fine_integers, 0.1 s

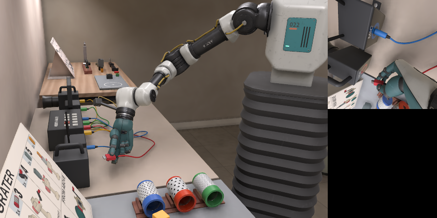R 462 -487 73, 92 35 -19, -14 -17 -97, 6, tips 15 34 125, 25 55 126, 7 57 125, -10 43 56, -22 41 51. Base. Camera 1167 -45 503, -88 -35 -32, -38 93 4
46239,-48741,7263,-15929,9758,-9405,644,1467,3444,12459,2472,5459,12629,663,5719,12493,-993,4312,5583,-2172,4142,5107,0,0,0

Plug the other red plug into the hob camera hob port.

47268,-49492,6029,-13854,11110,-9199,0,1844,5338,11770,2178,4389,12214,615,4950,12125,-1005,4340,5560,-2133,4141,5109,3,6,1
